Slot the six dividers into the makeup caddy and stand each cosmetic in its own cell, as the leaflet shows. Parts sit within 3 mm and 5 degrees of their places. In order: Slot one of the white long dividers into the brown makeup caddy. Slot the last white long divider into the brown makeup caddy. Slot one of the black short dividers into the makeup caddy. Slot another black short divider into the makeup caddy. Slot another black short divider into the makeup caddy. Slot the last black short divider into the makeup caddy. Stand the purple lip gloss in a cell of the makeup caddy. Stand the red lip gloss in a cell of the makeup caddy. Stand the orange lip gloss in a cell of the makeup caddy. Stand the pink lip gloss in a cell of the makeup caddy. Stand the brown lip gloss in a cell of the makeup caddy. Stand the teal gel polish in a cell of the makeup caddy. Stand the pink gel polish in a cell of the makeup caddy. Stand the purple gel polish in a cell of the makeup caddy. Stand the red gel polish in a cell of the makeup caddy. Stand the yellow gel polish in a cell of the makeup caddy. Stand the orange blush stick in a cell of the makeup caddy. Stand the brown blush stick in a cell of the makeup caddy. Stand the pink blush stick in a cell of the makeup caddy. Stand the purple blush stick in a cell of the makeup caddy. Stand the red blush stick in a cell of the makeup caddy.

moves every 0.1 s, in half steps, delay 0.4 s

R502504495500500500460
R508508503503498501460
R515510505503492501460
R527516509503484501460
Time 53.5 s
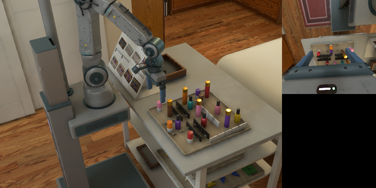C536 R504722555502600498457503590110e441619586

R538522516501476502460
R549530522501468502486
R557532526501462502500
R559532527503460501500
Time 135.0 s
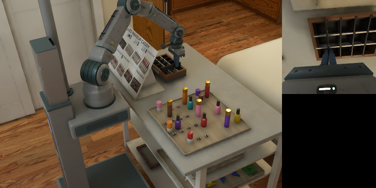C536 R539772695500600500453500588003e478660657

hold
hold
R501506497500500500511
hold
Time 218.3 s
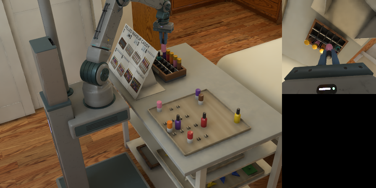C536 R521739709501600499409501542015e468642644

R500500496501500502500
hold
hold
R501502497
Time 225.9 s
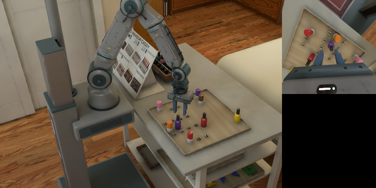C536 R532760569500600500410500543036e480630590

hold
hold
hold
hold
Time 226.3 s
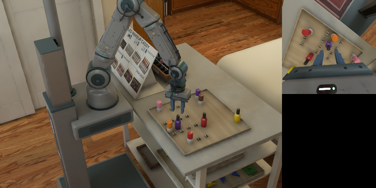C536 R529758570500600500410500543036e479629590

hold
hold
hold
hold
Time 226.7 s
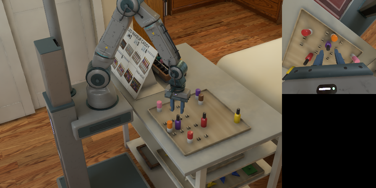C536 R529758570500600500410500543036e479629590

R496500500
hold
hold
hold
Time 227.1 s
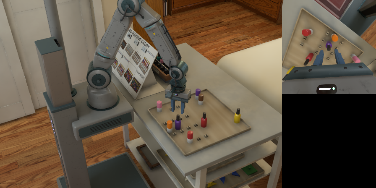C536 R530759570500600500410500544036e478629590

R500504496
R503506492
R505506492
R505506492
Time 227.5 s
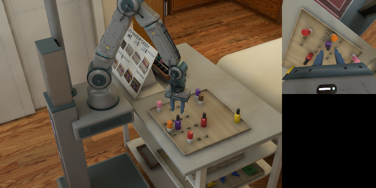C536 R529758570500600500410500543036e477629590

R502504495
hold
hold
R499516498
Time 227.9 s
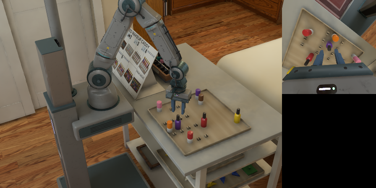C536 R530759569500600500410500543036e478629590

R497530499
R497548499
R497556499
R499550496
R499532496
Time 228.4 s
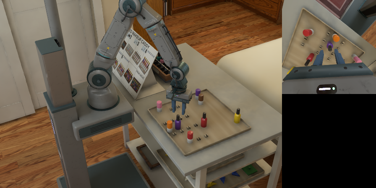C536 R531760569500600500410500543036e480630589

R497514499
R496506500
hold
R499502496500500500464
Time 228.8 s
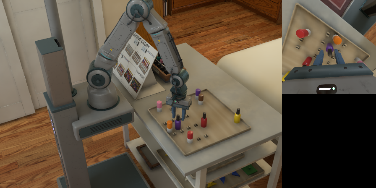C536 R531770569500600500410500543036e487634587

hold
hold
hold
hold
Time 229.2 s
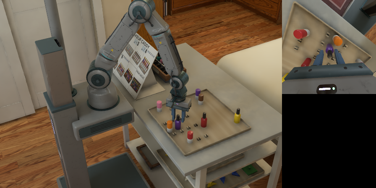C536 R530772569500600500410500543036e488635587

hold
R499490498e510504522
R497472499e497496527
R500444504
R499420513
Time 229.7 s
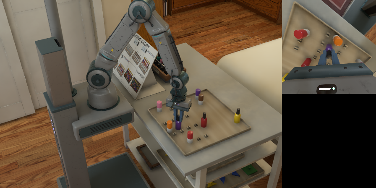C536 R530771569500600500410500543015e488635587

R502408533
R504410556
R507428581500502500500
R510444595
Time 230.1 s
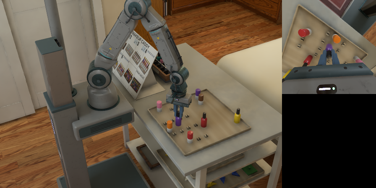C536 R531763570500600500410500543015e484632589

R510458605
R511464607
R509472608
R509474608
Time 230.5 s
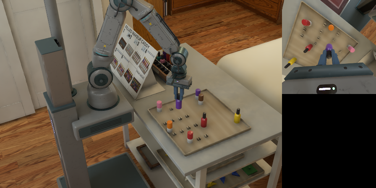C536 R532747583500600500410500544015e469625595

R507478609503502501500
R507482609
R507488609
R506492607500502500500
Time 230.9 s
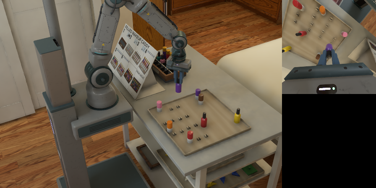C536 R534739606500600499410501544015e464624600

R506496607
R507498604
R498500608
R488500614503502501500e498520567
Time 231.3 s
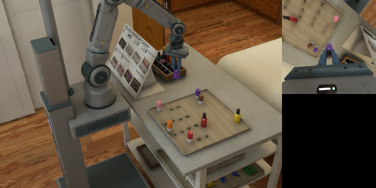C536 R533734630501600500411501545015e465625606

R480504617
R479508615
R480512610
R484518609
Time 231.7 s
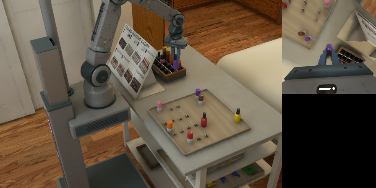C536 R534734653500600499411500546015e468628615

R479520608500502500500
R475520610
R477518598
R483518579
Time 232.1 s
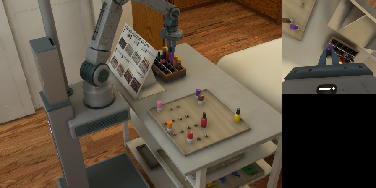C536 R530735677500600500412500547015e469632626

R488514554
R492508531
hold
hold
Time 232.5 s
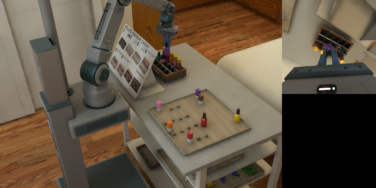C536 R525739699500600499412501548015e471639638

hold
hold
hold
R504500499
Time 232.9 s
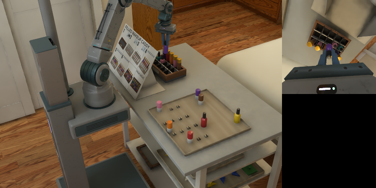C536 R524740705500600500412501548015e471642642

hold
hold
hold
hold
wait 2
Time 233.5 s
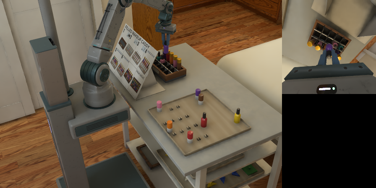C536 R524740705500600500412501548015e471642642

R500512496
R500526496
R500550496501502502500
R500568496
R500580494
R500584496
R500578496
R501570497
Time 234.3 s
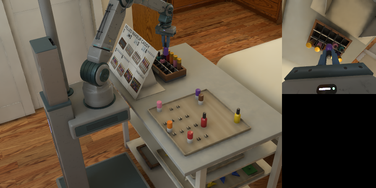C536 R524745705500600500412500548015e473644643

R501546497
R501528497
R501510497
hold
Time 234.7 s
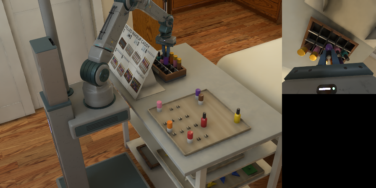C536 R524761704500600500413500548015e477650648

hold
hold
hold
R501504497
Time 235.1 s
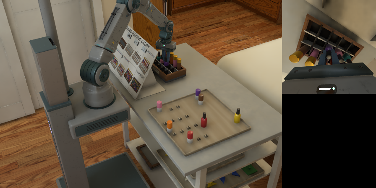C536 R524768704500600500412500548015e479653650

R499508498
R499510498
R501510497500500500510
R501506497500500500509
R501502497
R501488497
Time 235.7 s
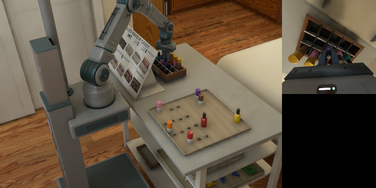C536 R524768704500600500412500548015e479653650

R500472496
R502442493
R503420486e464474496
R512410465e466464483
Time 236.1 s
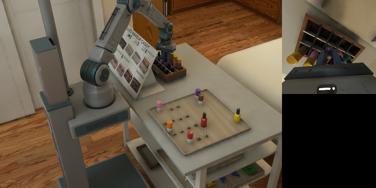C536 R524769704500600500412500548024e479654651

R518418440500498500512e472462472
R528442410e484464463
R532464394e490470461
R536482386e495476464
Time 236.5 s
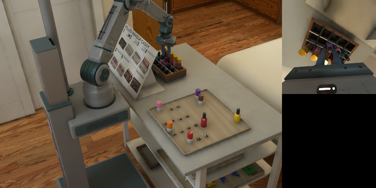C536 R525756703500600500412500548024e476648647

R538486385e495480465
R537490383e496482467
R535494384500498500500e497484469
R535498384e498488471
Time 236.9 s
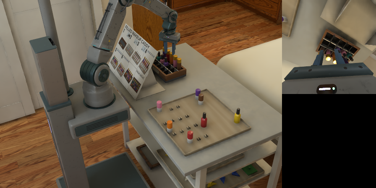C536 R530745685500600500412500548036e474639635

R535500384e501490474
R537504383e503492475
R537508383e504494477
R535512384
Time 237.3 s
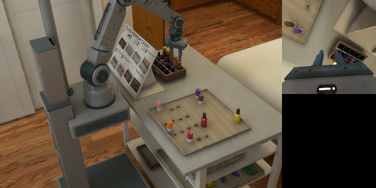C536 R536743662500600500412500547036e475634624

R536514386500498500500
R536516386
R536520386
R536524386
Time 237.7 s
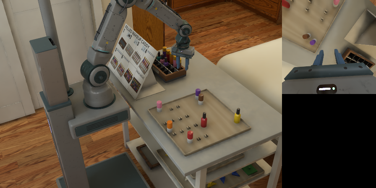C536 R543743638500600500412500547036e477632615

R534528387
R535530388
R535532388500498500500
R535536388
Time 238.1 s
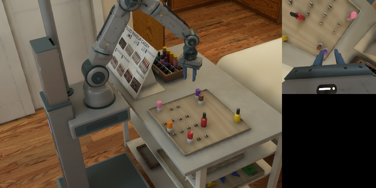C536 R550746615500600501411500546036e483633607

R533538391
R528534404
R521528419
R512516446
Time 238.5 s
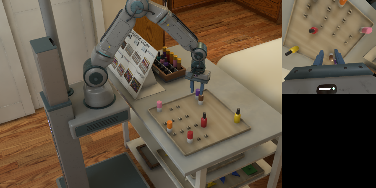C536 R556752592500600501411500545036e491637599

R498506473e503502514
R487494494
hold
hold
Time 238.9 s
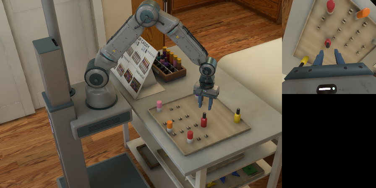C536 R563760573499600501411499545036e498643590

hold
hold
hold
R503506492
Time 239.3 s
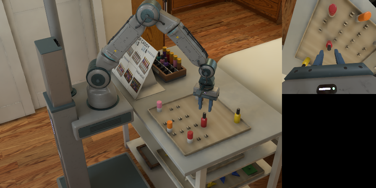C536 R562759572501600500411500545036e497641590

R502506493
hold
hold
hold
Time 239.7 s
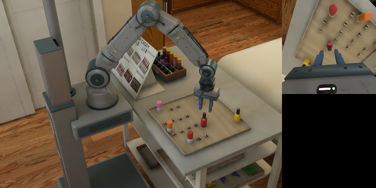C536 R563760571500600500411500545036e498642590

hold
hold
hold
R497500499
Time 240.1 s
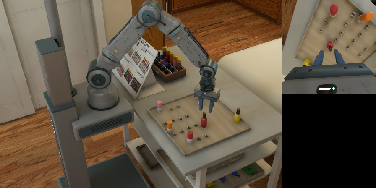C536 R563760571500600500411500545036e497642590

hold
hold
hold
hold
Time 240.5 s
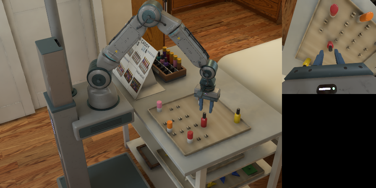C536 R563760571500600500411500545036e497641590

hold
R497500499
R494498500
R490498502
R492498501
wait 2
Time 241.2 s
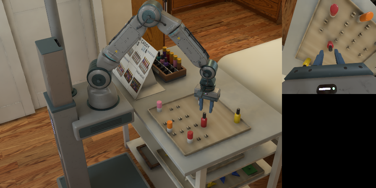C536 R563760571500600500411500545036e497641590

hold
R497514499500498500500
R496528501
R494546502
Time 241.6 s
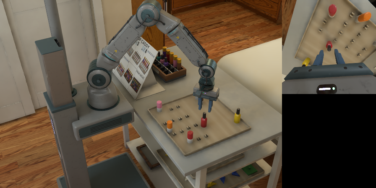C536 R562759572500600500411500545036e496641590

R496554501
R496546500
R497530499
R499514496
hold
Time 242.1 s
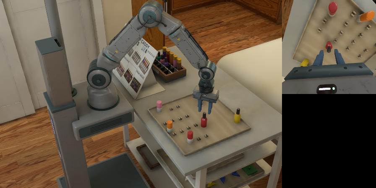C536 R562764572500600500410500544036e498643590

hold
R497500499500500500464
hold
hold
